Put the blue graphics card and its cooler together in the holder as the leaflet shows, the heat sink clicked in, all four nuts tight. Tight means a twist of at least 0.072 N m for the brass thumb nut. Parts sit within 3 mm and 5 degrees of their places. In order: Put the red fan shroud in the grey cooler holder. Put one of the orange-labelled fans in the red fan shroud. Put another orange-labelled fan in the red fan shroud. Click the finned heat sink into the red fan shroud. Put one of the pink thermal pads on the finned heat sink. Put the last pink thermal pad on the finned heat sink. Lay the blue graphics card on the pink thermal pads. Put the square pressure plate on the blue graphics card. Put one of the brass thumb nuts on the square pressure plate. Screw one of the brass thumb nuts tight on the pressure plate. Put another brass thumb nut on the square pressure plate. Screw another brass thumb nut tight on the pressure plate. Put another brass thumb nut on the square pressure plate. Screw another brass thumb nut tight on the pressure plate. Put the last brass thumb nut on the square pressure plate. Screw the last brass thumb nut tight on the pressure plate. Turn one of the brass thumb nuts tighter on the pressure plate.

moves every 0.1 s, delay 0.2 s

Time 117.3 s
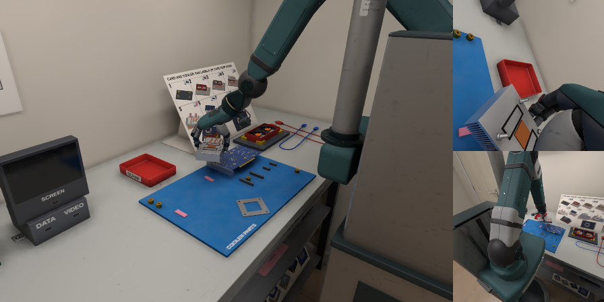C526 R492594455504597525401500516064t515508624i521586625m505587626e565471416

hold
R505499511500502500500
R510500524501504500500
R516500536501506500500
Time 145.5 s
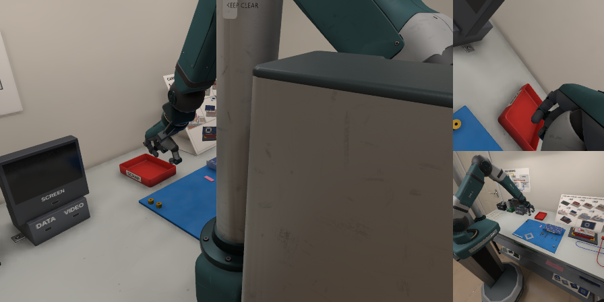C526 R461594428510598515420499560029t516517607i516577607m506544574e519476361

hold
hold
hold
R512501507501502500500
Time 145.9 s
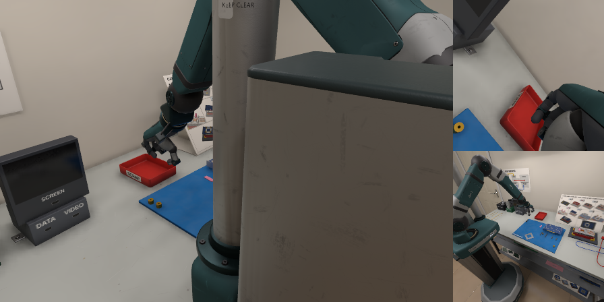C526 R461594427510598515420499560029t516517607i516577607m506544574e518476360

R524502516501503499500
R536503523501505498500
R543504528502506498500
R546504530502507498500
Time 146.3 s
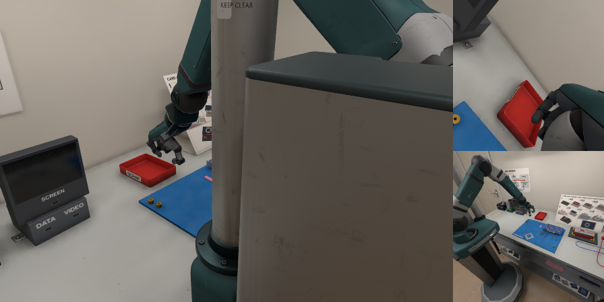C526 R465594430511598516421499562029t516517607i516577607m506544574e520476362

R545503529502506498500
R537502524502505498500
R528502517501504499500
R516501509
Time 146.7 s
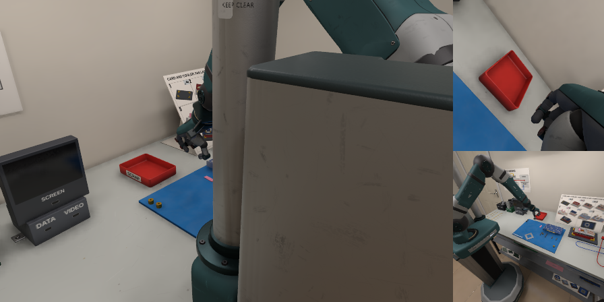C526 R482596442515597517427500568029t516517607i516577607m506544574e526476367

hold
hold
R501500501500500500500
R501502501
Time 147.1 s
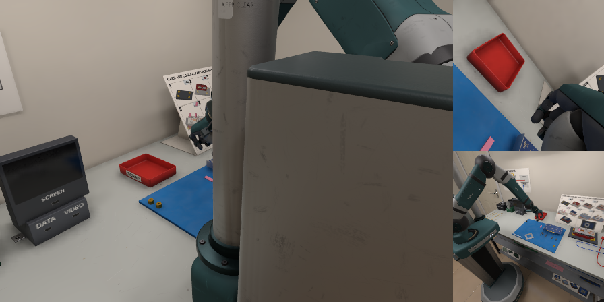C526 R490596446517597517430500571029t516517607i516577607m506544574e529477369

R501512501
R501524500
R501535500
R501538501501499500500
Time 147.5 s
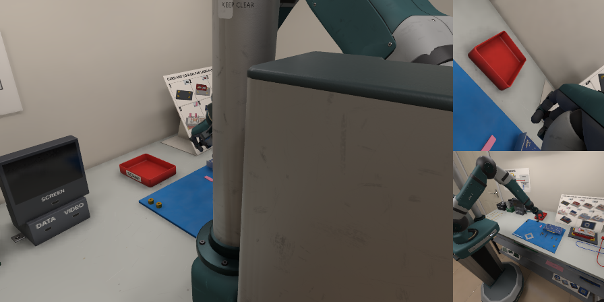C526 R490600446517597517430500571029t516517607i516577607m506544574e529478370

R501533500
R501525500
R501520500500500500500
R501518500
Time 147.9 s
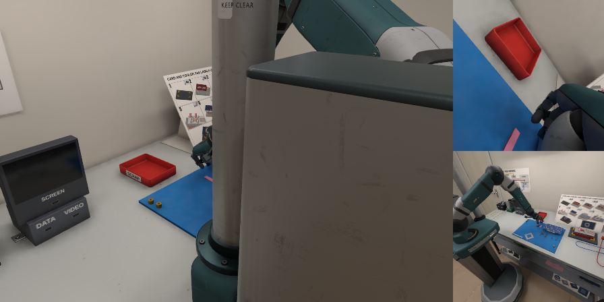C526 R490614447518597518429500571029t516517607i516577607m506544574e526487376

R500512499
hold
R500502499
Ri500501501
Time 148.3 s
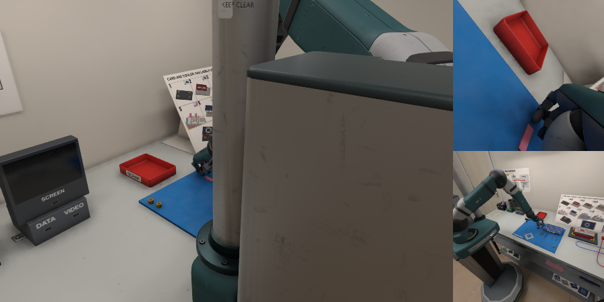C526 R491619447517597518429500571029t516517607i516577607m506544574e525492379

hold
R499502498
R498502498
hold
Ri500501501
Rt501499500i499501502
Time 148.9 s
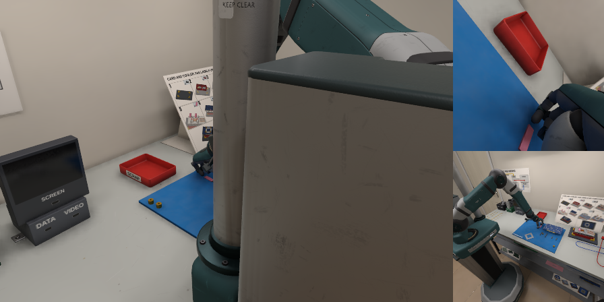C526 R490619447517597518429500571029t515517607i516577607m506544574e525492379

hold
Rt501505500i500496501
Ri501495501
Ri501495500
R501503498t501503500i501495500
Ri501495500
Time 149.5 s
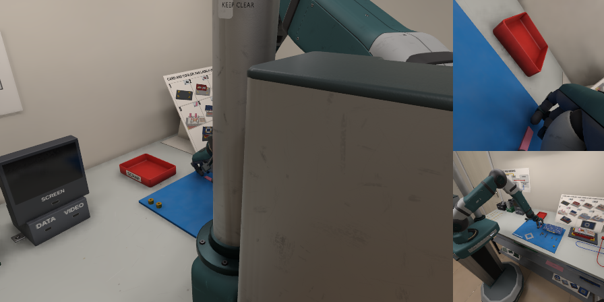C526 R490619447517597518429499571024t516520607i516575608m506544574e524492379

Rt500502500i500495500
Ri501495500
Rt500503499i501495500
Ri501495500
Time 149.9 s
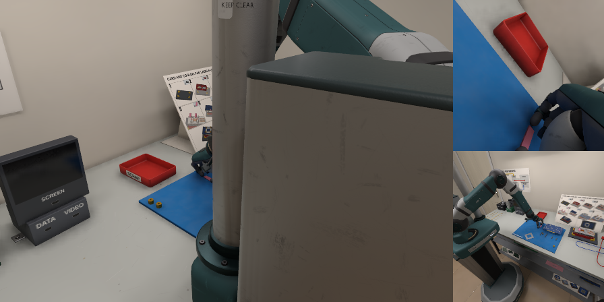C526 R490619447517597518429499571020t517523607i517572607m506544574e524492379

Rt500501500i500501500
Ri500498500
Rt500502499i500496499m500500497
Rt500501499
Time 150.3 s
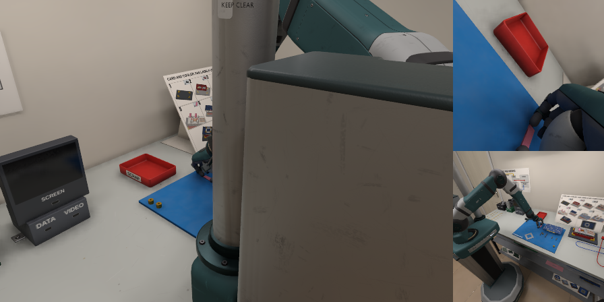C526 R490619447517597518429499571018t517524606i517571607m506544574e524492379

Rm500500497
Rt500502499m500500497
Rm500500497
Rm500500497
R501500498m500500497
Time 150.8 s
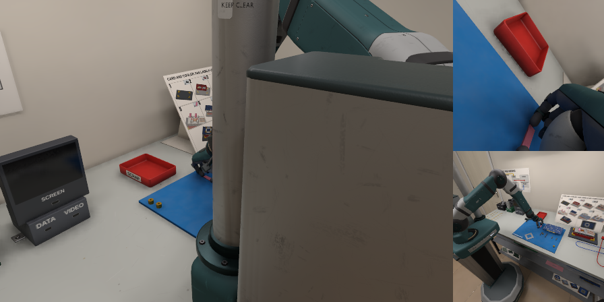C526 R490619447517597518429499571018t517524606i517571607m506544570e524492379

R501490498m500500497
R501478499
R501467500t500501500m500501499
R501464500i500497500m500500501
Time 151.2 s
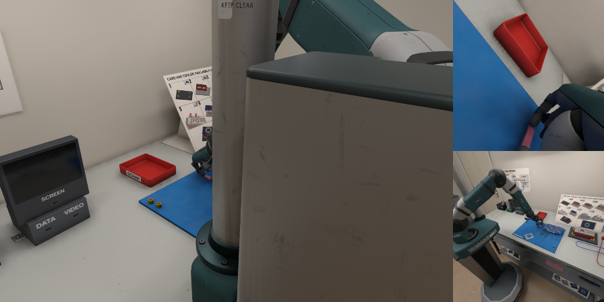C526 R490617446517597518429500571018t517524606i517570607m506544566e525491378

R499464500
R496465498499499500500i500498499m500500502
R486471494500497500500
R475480490500495500500
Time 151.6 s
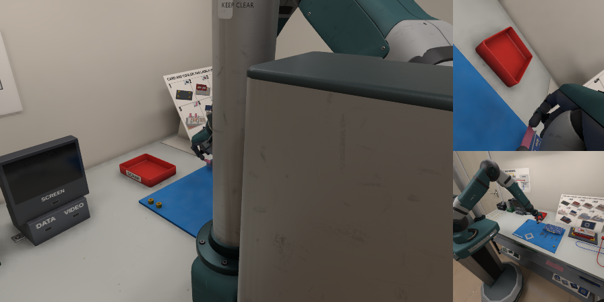C526 R490602446517597518429500571019t517523607i517570608m506544566e528482372

R464491486500493500500
R459499483500492500500
R463502485500492500500
R473503488500494500500
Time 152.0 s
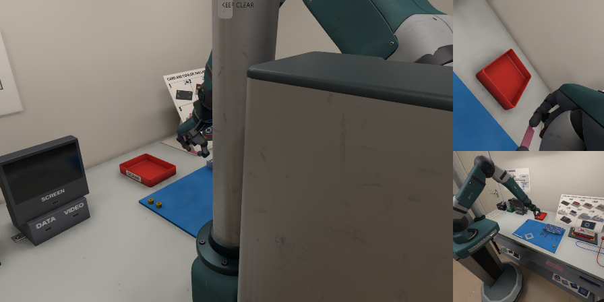C526 R478595442516597519424500565019t517523607i517570607m506544567e526477367

R485501493
hold
hold
hold
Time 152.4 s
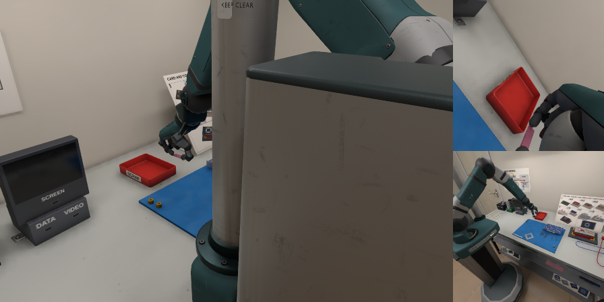C526 R469596438515597520420500559019t517523607i517570607m506544567e521478365

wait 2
B502500500
R500500500 B508500500
B516500500
B525500500
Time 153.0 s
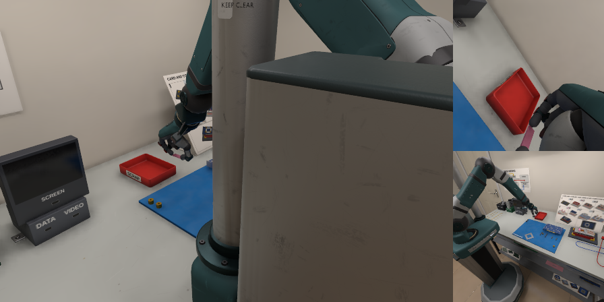C526 R469596438515597520420500559019t517523607i517570607m506544567e521478365

B534500500
B543500500
B550500501
B556500501
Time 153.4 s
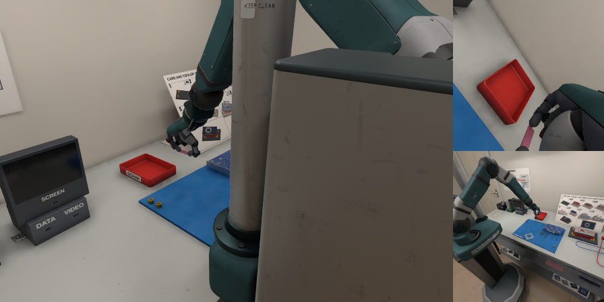C526 R475596445515597520420500559019t517523607i517570607m506544567e526478373

B561500501
B566500500
B570500500
B573500500
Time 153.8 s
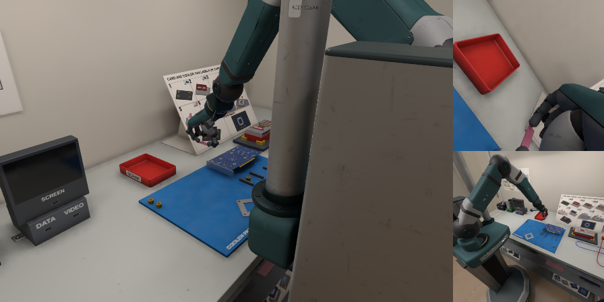C526 R488596463515597520419500559019t517523607i517570607m506544567e540478391

B574500501
B574500501
B572500501
B571500501
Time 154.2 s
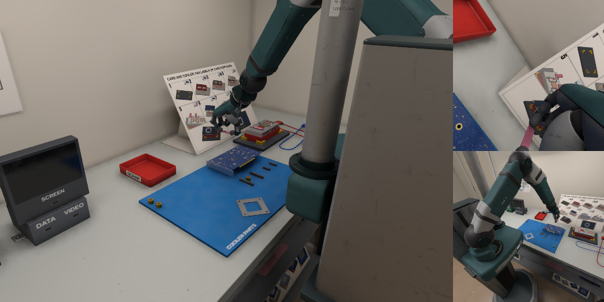C526 R506596487515597520419500559019t517523607i517570607m506544567e557478415

B567500500
B563500500
B558500500
B552500501
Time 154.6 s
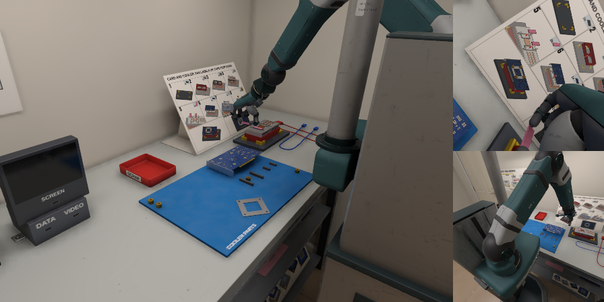C526 R523596511514597520419500559019t517523607i517570607m506544567e575478439

B545500501
B537500500
B529500500
B520500500
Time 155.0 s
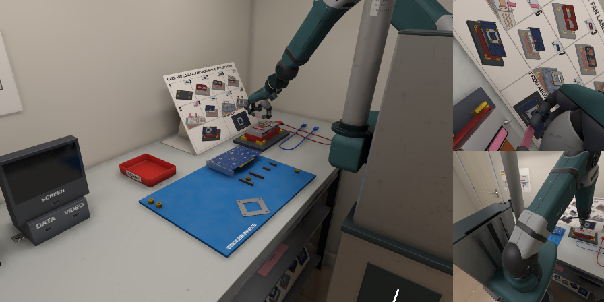C526 R536596529514597520419500559019t517523607i517570607m506544567e588478456

B511500500
hold
hold
hold
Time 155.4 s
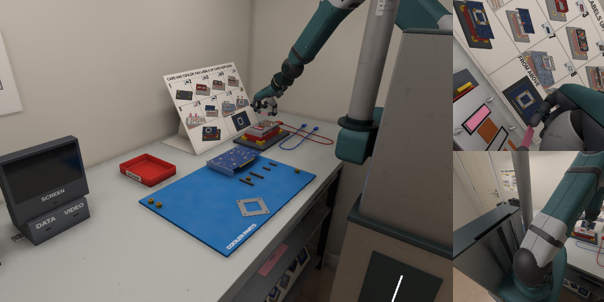C526 R541596536514597520419500559019t517523607i517570607m506544567e593478464

hold
hold
hold
R499505494500501501500
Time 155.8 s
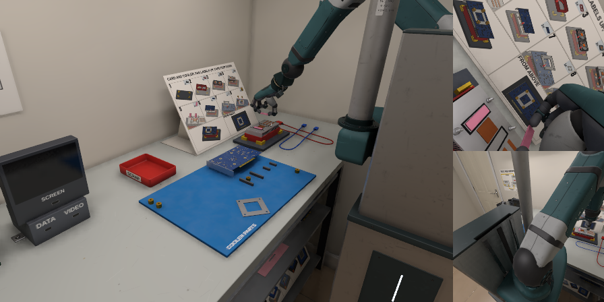C526 R541596536514597520419500559019t517523607i517570607m506544567e593478464

R499510489499501502500
R499514491
R500514496
R500510499
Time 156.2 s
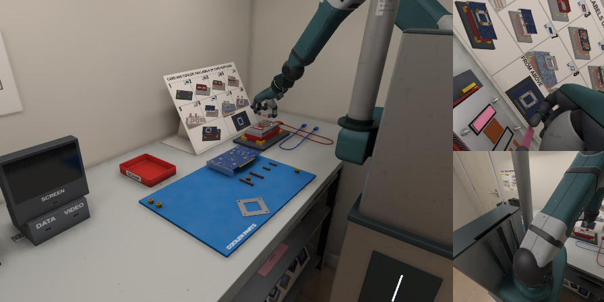C526 R541598534513597520420499560019t517523607i517570607m506544567e593479464

hold
hold
hold
R500503499500500501500
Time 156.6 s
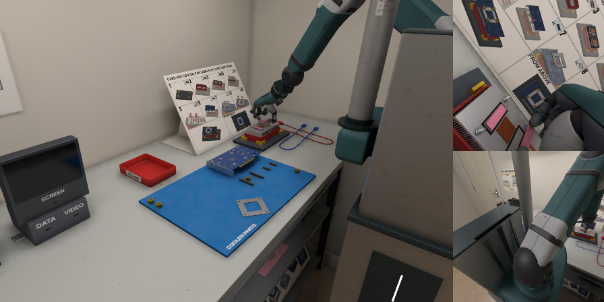C526 R541602533513597519420499560019t517523607i517570607m506544567e591481465

R500506499
R500509499
R500510500
R500508500500500500500
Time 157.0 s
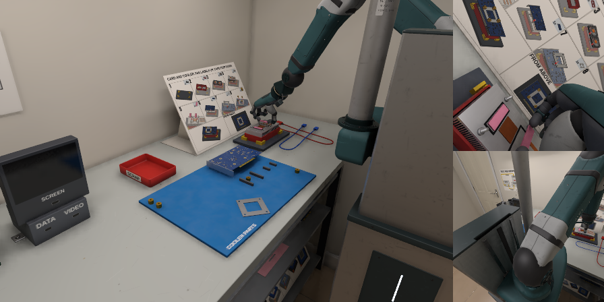C526 R541603532513597519420498560019t517523607i517570607m506544567e591481465

R501504501
hold
hold
hold
